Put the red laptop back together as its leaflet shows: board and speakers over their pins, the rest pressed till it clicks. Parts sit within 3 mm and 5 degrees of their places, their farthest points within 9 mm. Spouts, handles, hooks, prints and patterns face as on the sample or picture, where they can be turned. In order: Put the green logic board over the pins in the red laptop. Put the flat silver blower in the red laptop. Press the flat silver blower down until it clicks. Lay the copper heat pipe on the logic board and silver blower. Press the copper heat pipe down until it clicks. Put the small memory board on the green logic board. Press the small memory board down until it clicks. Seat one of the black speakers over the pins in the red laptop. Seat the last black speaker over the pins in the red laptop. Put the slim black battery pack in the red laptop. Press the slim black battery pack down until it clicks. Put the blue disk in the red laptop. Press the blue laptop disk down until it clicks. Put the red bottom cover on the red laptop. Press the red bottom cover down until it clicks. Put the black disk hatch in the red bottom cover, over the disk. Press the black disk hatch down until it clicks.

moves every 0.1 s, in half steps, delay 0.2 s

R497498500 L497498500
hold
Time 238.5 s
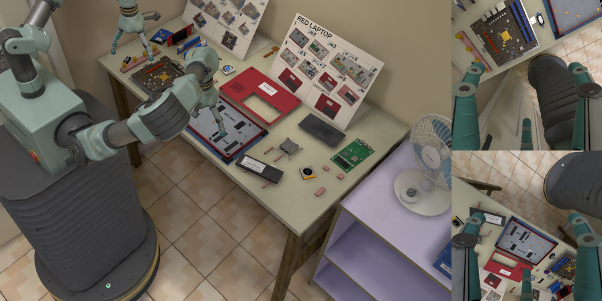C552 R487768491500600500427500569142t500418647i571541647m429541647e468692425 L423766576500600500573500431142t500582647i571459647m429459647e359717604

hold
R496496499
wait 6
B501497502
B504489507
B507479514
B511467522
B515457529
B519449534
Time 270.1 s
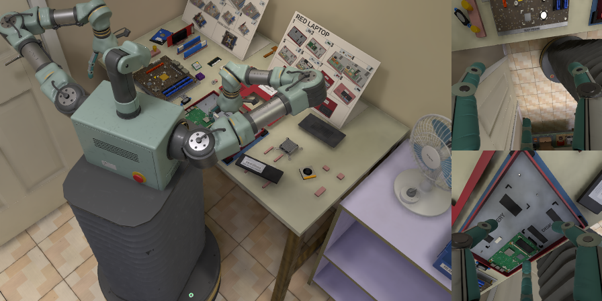C552 R510814530495600504450501413096t500440647i546527647m453527647e566734492 L396787573500600500592500460142t500582647i571459647m429459647e328737560

R621504421498460497500t500508500i495497500m510494500
R621504421498460497500t500508500i496497500m505498500e531528352
R621504421498460497500t500511500i497498500m504498500e524552352
R621506421498460497500t500502499i497498499m503498499e515560353
R621506421499460496500t500509498i486492496m514492496e501558365
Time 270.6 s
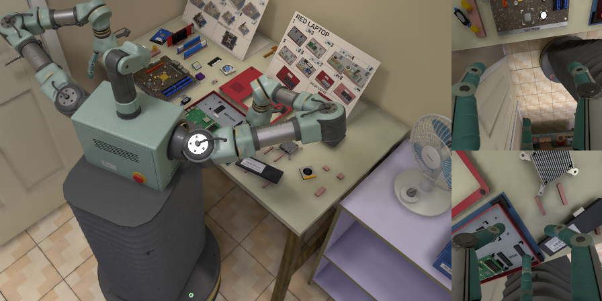C552 R535816514496600502476501403070t500453647i536520647m465520647e576736461 L396787573500600500592500460142t500582647i571459647m429459647e328737560

R622506423499460496500t500505500i499500500m501500500e493552374
R622504423499460496500t500504501
R620502424499462496500t500501501
R614504426499462496500
R598504434499466496500
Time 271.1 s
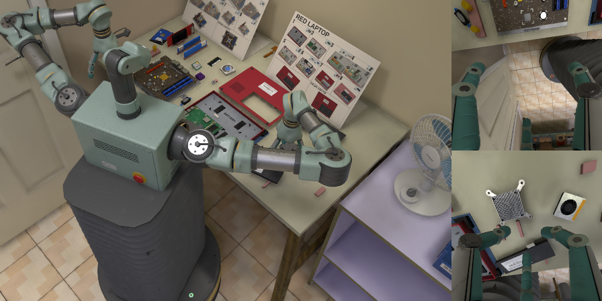C552 R561817498498600501504501400058t500461646i532518646m469518646e577748431 L396787573500600500592500460142t500582647i571459647m429459647e328737560

R580502447499472496500m499500500
R553500464499482496500
R531498478499488498500
R513498491499494498500
hold
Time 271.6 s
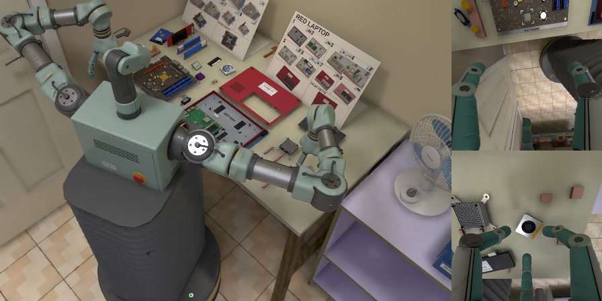C552 R579818486500600500523500403061t500462647i533519646m467519647e572756416 L396787573500600500592500460142t500582647i571459647m429459647e328737560

hold
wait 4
R494496499
hold
hold
hold
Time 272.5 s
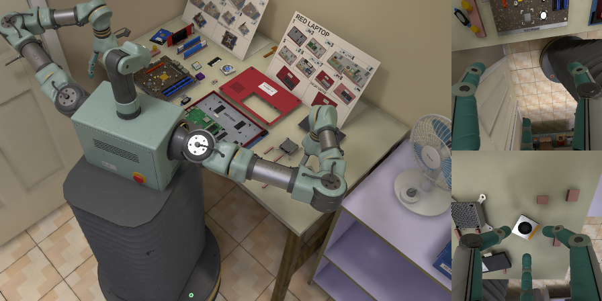C552 R580818486500600500525500403061t500462647i533519646m467519647e572756416 L396787573500600500592500460142t500582647i571459647m429459647e328737560

hold
R499500498
R499502498
R497512499
R497522499
R497534499
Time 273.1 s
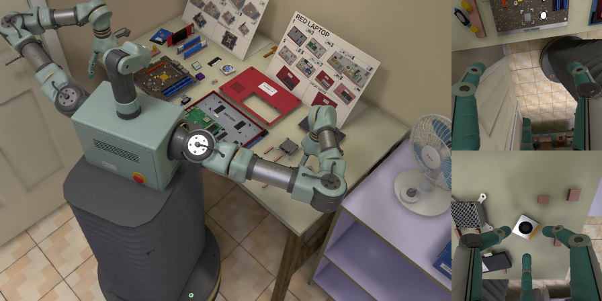C552 R580819486500600500525500403061t500462647i533519646m467519647e572756416 L396787573500600500592500460142t500582647i571459647m429459647e328737560

R497542499
R496542498
R497536499
R499524498
R499514498
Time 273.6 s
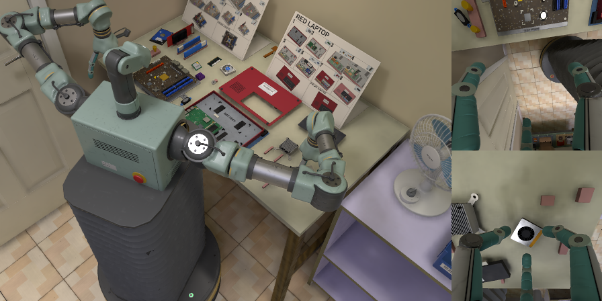C552 R579827486500600500525500403061t500462647i533519646m467519647e573756417 L396787573500600500592500460142t500582647i571459647m429459647e328737560

hold
hold
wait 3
R500496500500502500500t500508500i493496500m507496500
Rt500512500i490494500m510494500
R502498499t500512500i490494500m510494500
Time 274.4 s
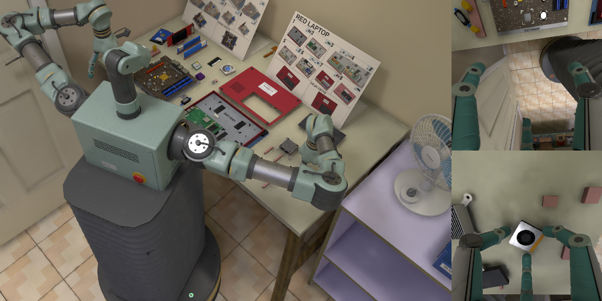C552 R579829486500600500525500403061t500462647i533519646m467519647e573756417 L396787573500600500592500460142t500582647i571459647m429459647e328737560

Rt500512500i493496500m511494500
Rt500512500i500500499m500500499
Rt500501499i494497497m506497497
Rt500503497i489495496m511494495
Ri489494496
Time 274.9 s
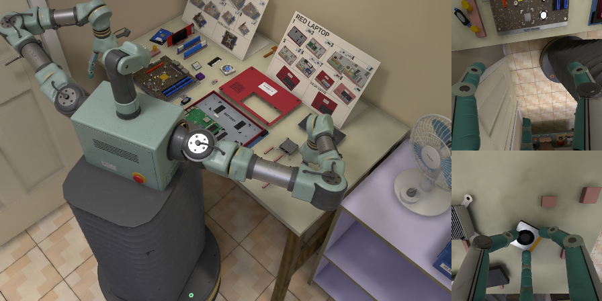C552 R579829486500600500524500403042t500476648i528515648m472516648e573756417 L396787573500600500592500460142t500582647i571459647m429459647e328737560

R499500498i489495497
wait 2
R499492498
R496482501
R482460510
R462442522500502500500
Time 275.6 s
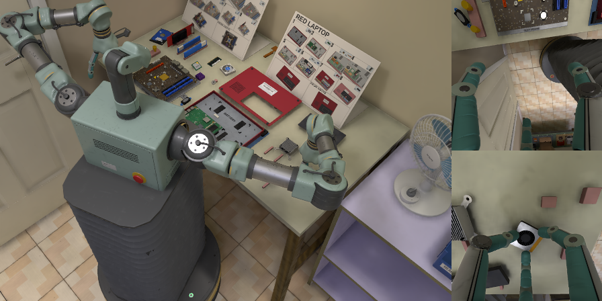C552 R580829486500600499524499403041t500476646i528514647m472514647e573756418 L396787573500600500592500460142t500582647i571459647m429459647e328737560

R431440541500512500500
R406450558500522500500
R388468570500532500500
R379480574500536500500
R377490575500538500500
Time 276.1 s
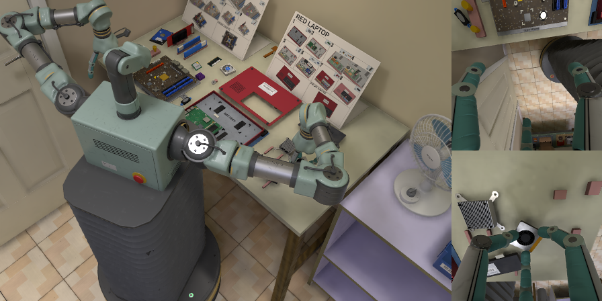C552 R571820492500600500519500402041t500476646i528513647m472514647e574753422 L396787573500600500592500460142t500582647i571459647m429459647e328737560

R377494575501540502500
R377496575501540502500
R375498577503540501500
R375498577500540500500
R375498577500540500500
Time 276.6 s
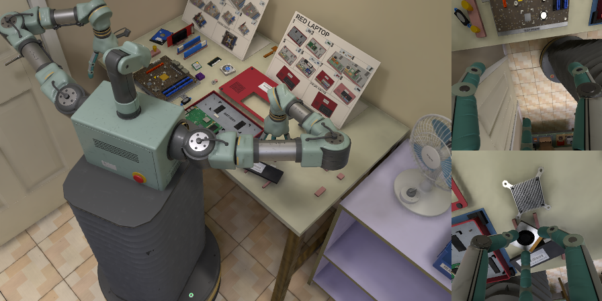C552 R546818508501600500493500400041t500476646i528513647m472514647e578746447 L396787573500600500592500460142t500582647i571459647m429459647e328737560

R377498575501540502500
R379498574501540502500
R379498574503540501500
R380498576500542500500
R378498577500540500500e418510642
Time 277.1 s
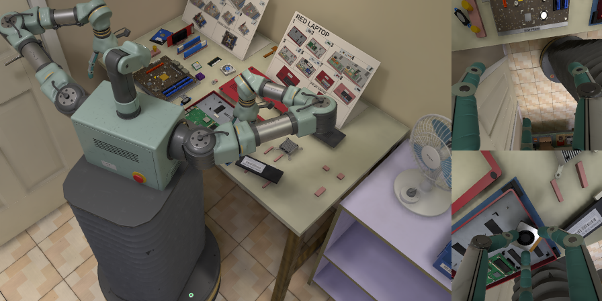C552 R520818524501600499465500406041t500476646i528513647m472514647e573746480 L396787573500600500592500460142t500582647i571459647m429459647e328737560

R378498577500540500500
R377500575503540501500
R380502573503538501500
R390504566501532502500
R406506558500524500500
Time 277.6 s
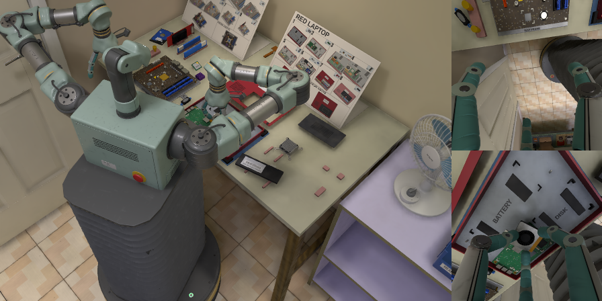C552 R495818541501600499440500420041t500476646i528513647m472514647e556749509 L396787573500600500592500460142t500582647i571459647m429459647e328736560

R435510540
R462510522
R486506507
hold
hold
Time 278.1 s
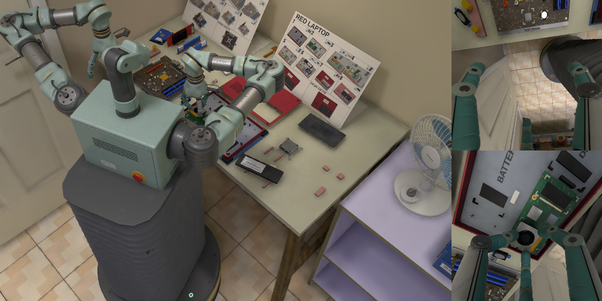C552 R477820552501600499428500431041t500476646i528513647m472514647e540752524 L396787573500600500592500460142t500582647i571459647m429459647e328736560

R501498497501500502500
hold
hold
hold
hold
hold
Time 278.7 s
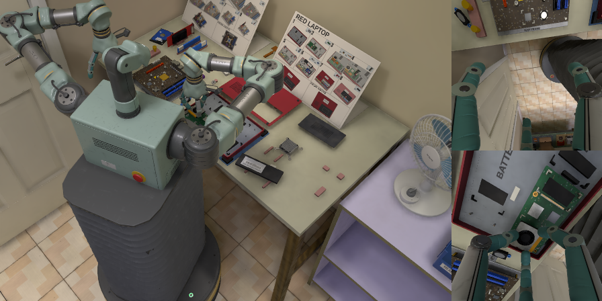C552 R476821552501600499428500431041t500476646i528513647m472514647e540753524 L396787573500600500592500460142t500582647i571459647m429459647e328736560

R503498498
hold
hold
R502498496
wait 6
R501498497
R501502497
R499506496
R499514496
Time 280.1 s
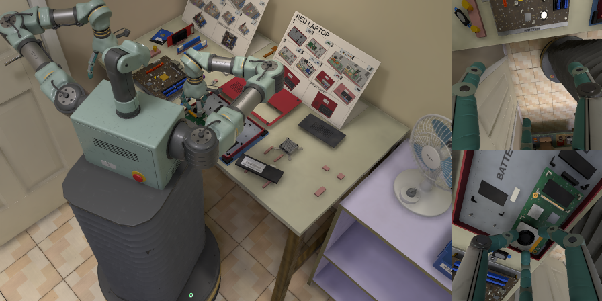C552 R477821552501600499428500431041t500476646i528513647m472514647e540753524 L396787573500600500592500460142t500582647i571459647m429459647e328736560

R499516496500502500500
R501518497
R501514497
hold
hold
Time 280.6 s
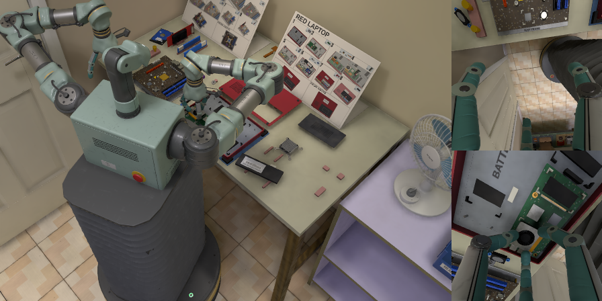C552 R477824552501600499427500431041t500476646i528513647m472514647e540755524 L396787573500600500592500460142t500582647i571459647m429459647e328736560

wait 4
Rt500502499i490497497m510497497
Rt500497499i496500498m505500498
Rt500490500i501503499m499503499
Rt500488501i503505500m497504500
Ri503505500m496504500
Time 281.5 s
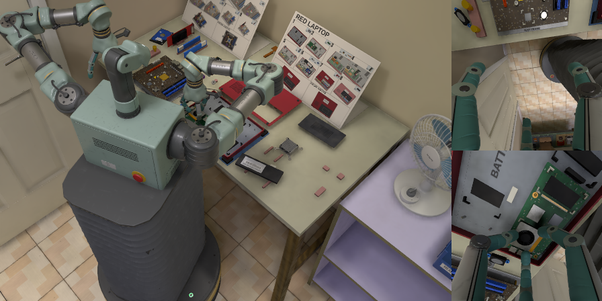C552 R476825552501600499427500431043t500475645i528513647m472514647e540756524 L396787573500600500592500460142t500582647i571459647m429459647e328736560

hold
Ri501501500m499501500
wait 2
R502494499
R501490497
R501488497
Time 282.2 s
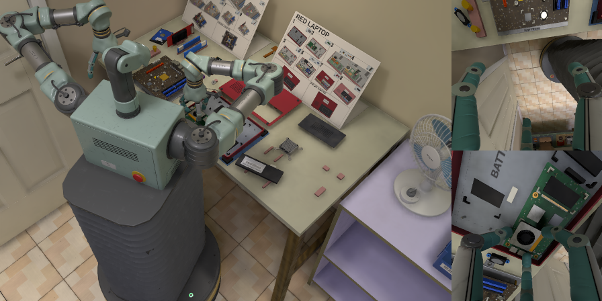C552 R476825552501600499427500431056t500464646i531518646m469518646e540756524 L396787573500600500592500460142t500582647i571459647m429459647e328736560

R501490497
hold
hold
hold
hold
hold
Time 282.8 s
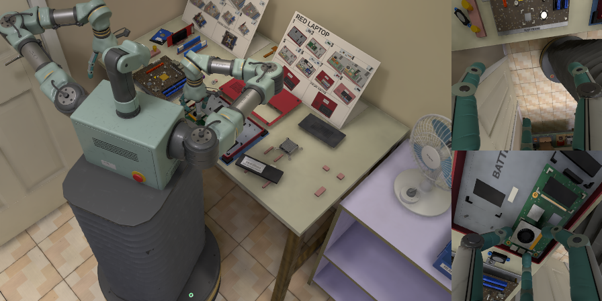C552 R477823552501600499427500431056t500464646i531518646m469518646e540755524 L396787573500600500592500460142t500582647i571459647m429459647e328736560

Rt500508500i493496500m507496500
Rt500512500i490494500m510494500
Rt500512500i490494500m510494500
Rt500512500i490494500m510494500
Rt500512500i490494500m510494500
Rt500503500i497498500m503498500
Rt500507497i491494496m509495496
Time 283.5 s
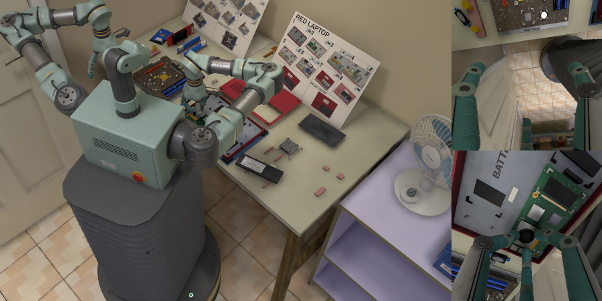C552 R477823552501600499427500431027t500480647i519511647m481511647e540755524 L396787573500600500592500460142t500582647i571459647m429459647e328736560

Rt500503500i497498500m503498500
Rt500505498i494496497m507496497
Rt500511494i486492491m515492491
Rt500501500i499499500m501500500
Rt500505498i494496497m506497497
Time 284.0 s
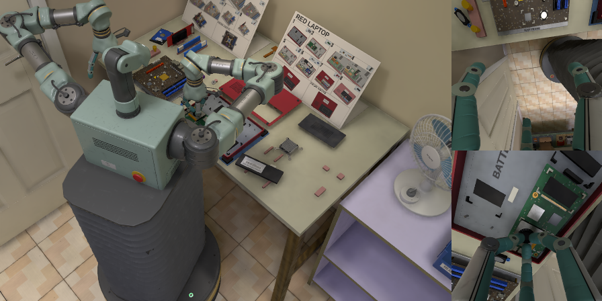C552 R476823552501600499427500431007t500488645i510506644m490506644e540755524 L396787573500600500592500460142t500582647i571459647m429459647e328736560

Rt500499501i501501501m499501501
Rt500497502i502502502m498502502
Rt500498502i502501502m498501502
Rt500498502i502501502m498501502
R502496496t500505498i495497497m505497497
Rt500498501i502501502m498501502
R503496498i503502502
R502498499503500501500
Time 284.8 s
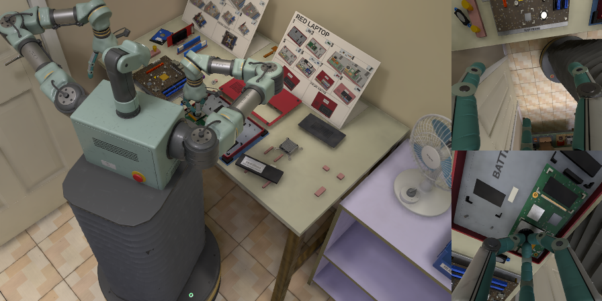C552 R476823552501600499427500431004t500490646i508505645m492505645e540755524 L396787573500600500592500460142t500582647i571459647m429459647e328736560

R502498499
hold
hold
hold
R501504497t500498500i502501500m498501500
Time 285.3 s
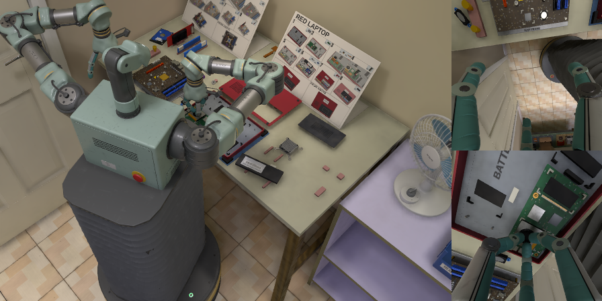C552 R477823552500600500427500431009t500487647i511506646m489506647e540755524 L396787573500600500592500460142t500582647i571459647m429459647e328736560

R501512497
R501520497m498501500
R501522497
R501524497
R502528496
R502530496
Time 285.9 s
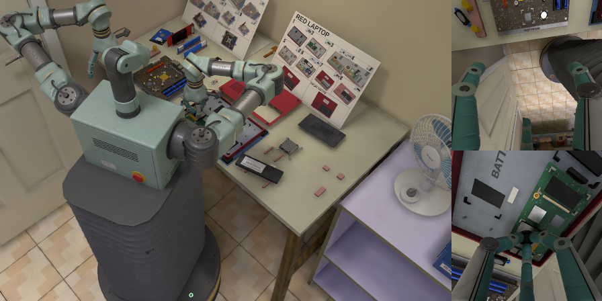C552 R477825552501600501427501431013t500485646i513507646m488507646e540756524 L396787573500600500592500460142t500582647i571459647m429459647e328736560

R502532496m498501501
Rt500499501i500500501
R502530496t500501500i498499500m501499500
R501520497t500504499i494497498m506496498
R501510497t500507497i490494495m510494495
R499498496t500507497
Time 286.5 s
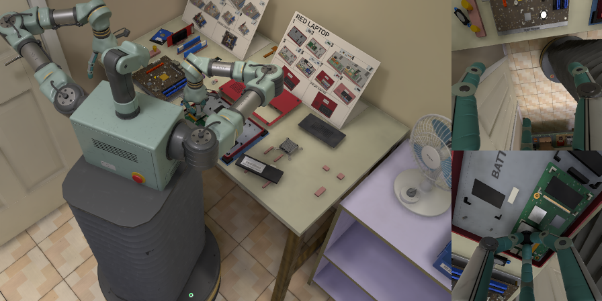C552 R477825552501600501427501431013t500486646i513508645m488508645e540757524 L396787573500600500592500460142t500582647i571459647m429459647e328736560

R497486492i495497497
R496482491t500494504i506504504m493504504
Rt500494503
hold
hold
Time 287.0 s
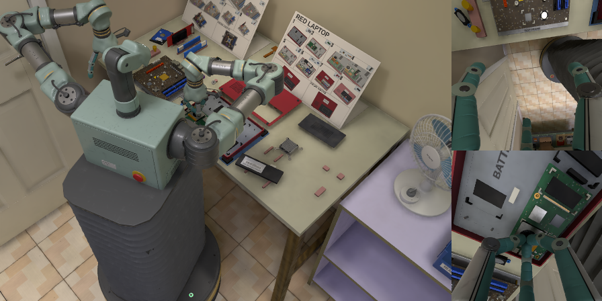C552 R477824552501600500427501431006t500488646i509505644m491505644e540756524 L396787573500600500592500460142t500582647i571459647m429459647e328736560

hold
hold
hold
hold
hold
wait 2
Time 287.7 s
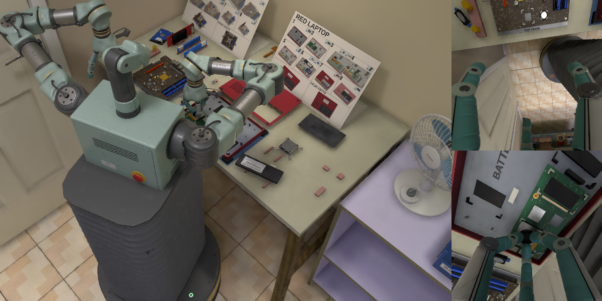C552 R477824552501600500427500431014t500485646i513507646m487507647e540756524 L396787573500600500592500460142t500582647i571459647m429459647e328736560

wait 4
R501494497 Lt500492500i493504500m507504500
R502486496 Lt500488500i489506500m511506500
R515468490 Lt500489500i490506500m510506500
R531452478 Lt500492500i491505500m509505500
R558440460 Lt500494500i490506500m510506500
R579436445 Lt500495500i490506500m510506500
R597436433 Lt500494500i491506500m509505500
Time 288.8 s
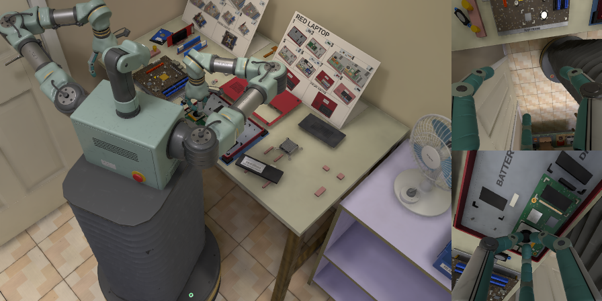C552 R480819550501600500427501431014t500485646i513507646m487507647e542753523 L396787573500600500592500460118t500568647i557467647m442467647e328736560

R607440426 Lt500493500i490506500m510506500
R610442424 Lt500492500i490506500m510506500
R612444423 Lt500492499i490506498m510506498
R612444423 Lt500492500i490506494m510506494
R612444423 Lt500491500i489506490m510506490
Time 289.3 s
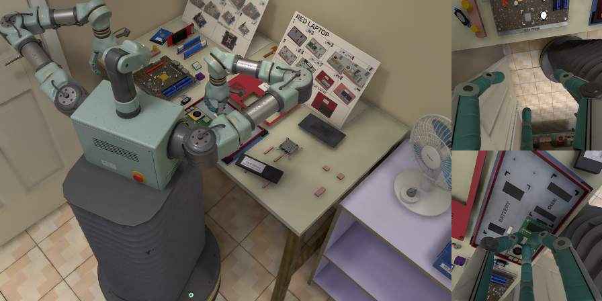C552 R500807537500600501427501431014t500485646i513507646m487507647e559744505 L396787573500600500592500460087t500557647i542476647m458476647e328736560

R610444424 Lt500491500i489506488m511506488
R610446424 Lt500488494i490505491m510506491
R609446425 Lt500488490i491505496m509505496
R605448427 Lt500488488i492505499m508505499
R592454436 Lt500489491i495503499m505503499
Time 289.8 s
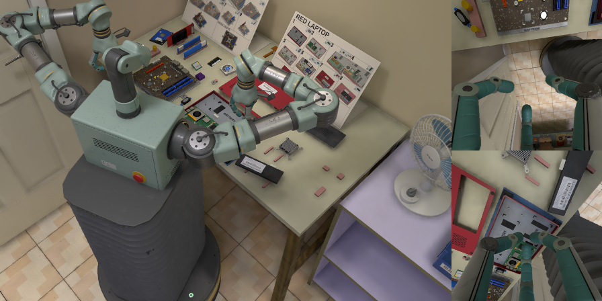C552 R523795521500600501427501431014t500485646i513507646m487507647e573738476 L396787573500600500592500460050t500541643i525485633m474485633e328736560

R574462449 Lt500491495i495503499m505503499
R549474466 Lt500493499i497502500
R530482479 Lt500495500
Lt500496500
hold
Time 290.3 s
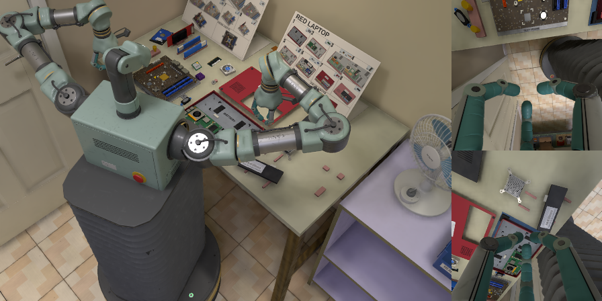C552 R540787510500600501427500431014t500485646i513507646m487507647e577737452 L396787573500600500592500460028t500526633i518490633m482490632e328736560

Lt500496499i497502498m503501499
Lt500497500i499500500m500500501
Lt500498499i497501498m502501499
Lt500499500i501499501m499500501
hold
hold
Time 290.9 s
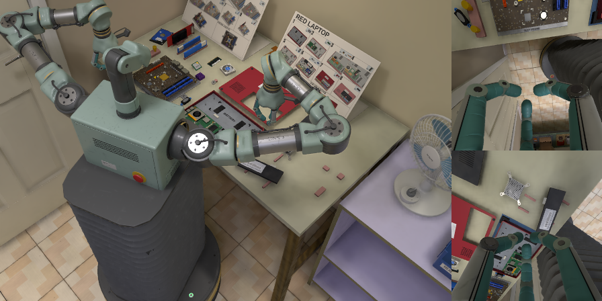C552 R541787509500600500427500431014t500485646i513507646m487507647e577737450 L396787573500600500592500460021t500520632i515491632m484491632e328736560

hold
R497498499
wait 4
B500500498
B500501493
B500502486
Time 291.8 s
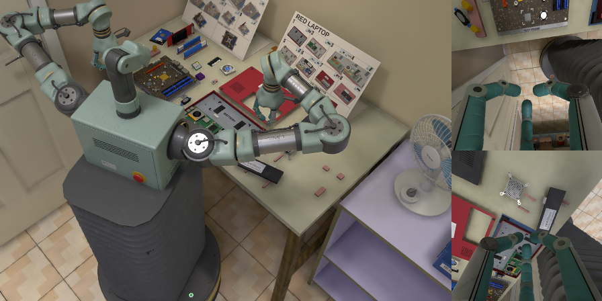C552 R540787510500600500427500431014t500485646i513507646m487507647e577737450 L396787573500600500592500460022t500520632i516490633m483491633e328736560

B499503478
B499504470
B499505462
B499505454
R499498498 B498506447
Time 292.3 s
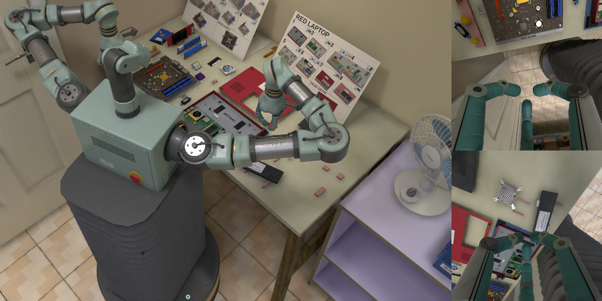C552 R542787502500600500423500437014t500485646i513507646m487507647e575737442 L403787576500600500589500454022t500520632i516490633m483491633e333736566

B498507441
B498508436
B499509430
B498510425
B498510421
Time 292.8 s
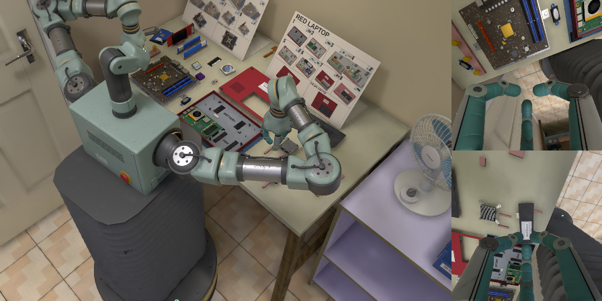C552 R545787480500600500412500453014t500485646i513507646m487507647e566737417 L423787580500600500578500437022t500520632i516490633m483491633e351736584

B498510418
B498510414
B498511412
B498511411
B498511410
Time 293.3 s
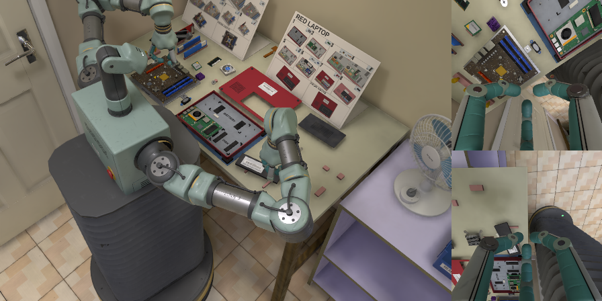C552 R540787450500600500402500480014t500485646i513507646m487507647e543737383 L452787580500600500556500417022t500520632i516490633m483491633e383736604

B498511410
B498511410
B498511412
B498511414
B498511417
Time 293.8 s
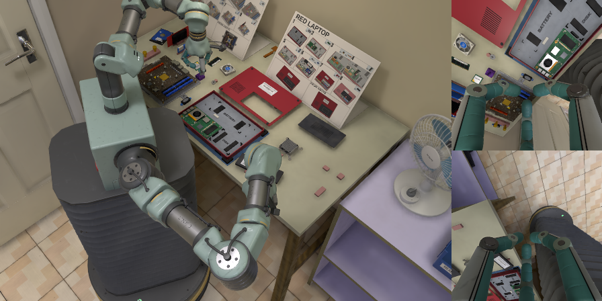C552 R526787419500600500401500512014t500485646i513507646m487507647e508737355 L482787570500600500528500404022t500520632i516490633m483491633e424736614

B498510421
B498509425
B498508430
B498508435
B499508441
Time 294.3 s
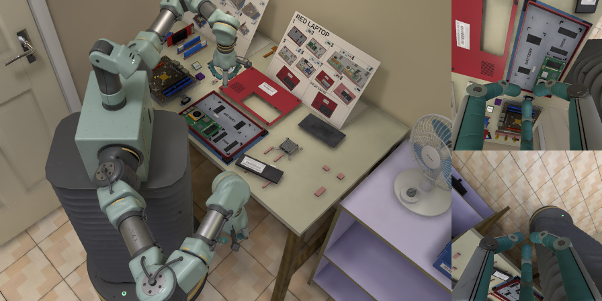C552 R505787396500600500408500539014t500485646i513507646m487507647e469737340 L505787554500600500500500400022t500520632i516490633m483491633e463736612

B499507447
B499506454
R498498501 B499504461
B499504469
B499503476
